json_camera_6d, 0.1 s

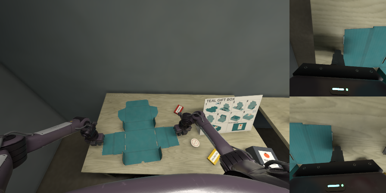R 264 289 856, -1 70 72, 98 -14 15, 0. L -327 343 810, 3 69 72, 100 -4 0, 0. Base. Camera 860, 0 -64 -77
{"right": {"position": [0.264, 0.289, 0.856], "rotation": [-0.208, -0.704, 0.679, 0.978, -0.141, 0.153], "gripper": 0.000}, "left": {"position": [-0.327, 0.343, 0.810], "rotation": [-0.027, -0.724, 0.689, 0.999, -0.041, -0.004], "gripper": 0.000}, "base": [0.000, 0.000, 0.000]}

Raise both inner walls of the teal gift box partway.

{"right": {"position": [0.263, 0.293, 0.860], "rotation": [-0.208, -0.706, 0.677, 0.978, -0.142, 0.152], "gripper": 0.000}, "left": {"position": [-0.327, 0.346, 0.814], "rotation": [-0.027, -0.726, 0.687, 0.999, -0.039, -0.003], "gripper": 0.000}, "base": [0.000, 0.000, 0.000]}
